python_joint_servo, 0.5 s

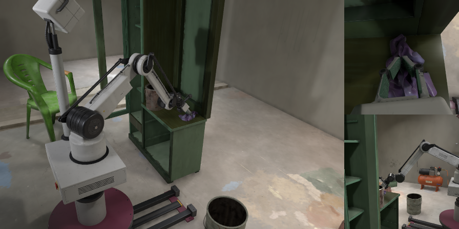R joints -23 65 142 -13 51 -161, 892 314 546, 65 9 -75, 14 -99 0, 5. Torso joints 93. Camera -229 -1144 1521, 48 74 -47, 85 -53 4
arm.servo_j([-0.396, 1.132, 2.477, -0.222, 0.884, -2.805])
arm.gripper.move(0.005)
torso.move(0.093)

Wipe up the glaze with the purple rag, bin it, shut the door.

arm.servo_j([-0.430, 1.148, 2.455, -0.250, 0.892, -2.761])
arm.gripper.move(0.007)
